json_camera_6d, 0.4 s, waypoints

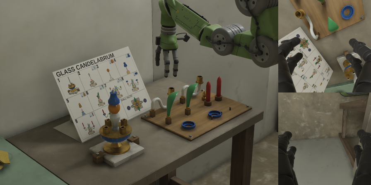R 625 -192 2177, 3 92 40, -77 28 -58, 126, tips 18 -74 147, 18 74 147, -18 74 147, -18 -74 147. L 109 -99 1872, -3 90 44, 25 43 -87, 98, tips 18 57 147, 18 -57 147, -18 -57 146, -18 57 146. Base. Camera 1692, -3 -92 -40
{"right": {"position": [0.625, -0.192, 2.177], "rotation": [0.641, 0.288, -0.711, -0.767, 0.277, -0.579], "gripper": 0.126, "thumb": [0.018, -0.074, 0.147], "index": [0.018, 0.074, 0.147], "middle": [-0.018, 0.074, 0.147], "ring": [-0.018, -0.074, 0.147]}, "left": {"position": [0.109, -0.099, 1.872], "rotation": [0.967, -0.086, 0.242, 0.255, 0.429, -0.867], "gripper": 0.098, "thumb": [0.018, 0.057, 0.147], "index": [0.018, -0.057, 0.147], "middle": [-0.018, -0.057, 0.146], "ring": [-0.018, 0.057, 0.146]}, "base": [0.000, 0.000, 0.000]}

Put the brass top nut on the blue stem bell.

{"right": {"position": [0.625, -0.192, 2.176], "rotation": [0.648, 0.286, -0.706, -0.761, 0.281, -0.585], "gripper": 0.126, "thumb": [0.018, -0.074, 0.147], "index": [0.018, 0.074, 0.147], "middle": [-0.018, 0.074, 0.147], "ring": [-0.018, -0.074, 0.147]}, "left": {"position": [0.163, -0.098, 1.940], "rotation": [0.616, -0.339, 0.711, 0.787, 0.307, -0.536], "gripper": 0.098, "thumb": [0.018, 0.057, 0.147], "index": [0.018, -0.057, 0.147], "middle": [-0.018, -0.057, 0.147], "ring": [-0.018, 0.057, 0.147]}, "base": [0.000, 0.000, 0.000]}
